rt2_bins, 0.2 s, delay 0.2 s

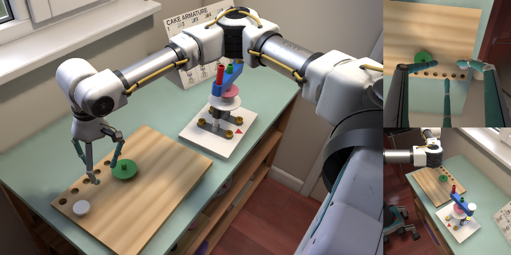R 567 -43 145, 0 0 -100, 39 92 -1, 57, tips 0 -35 199, 30 17 199, -30 17 199. Base. Camera 86 277 830, 39 -62 -69, -81 -58 7

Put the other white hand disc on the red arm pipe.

0 130 141 114 128 128 128 171 128 128 128 128 128 128 128 128 128 128 128 128
